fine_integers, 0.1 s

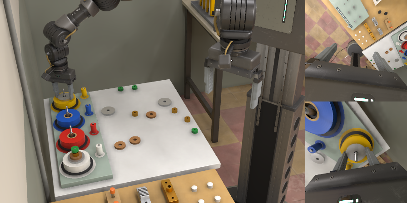R 413 -704 68, 0 0 -100, 35 -94 -1, 53. L 603 142 468, 0 0 -100, 0 -100 0, 110. Base. Camera 1431 542 1041, -66 -51 -54, -60 80 -3
41287,-70350,6758,-30881,-5513,43,5341,60252,14218,46777,31413,2,4,11000,0,0,0

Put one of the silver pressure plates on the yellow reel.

41309,-70363,6647,-30872,-5513,70,6709,60295,14177,46764,31414,1,1,11000,-7,-1,-3
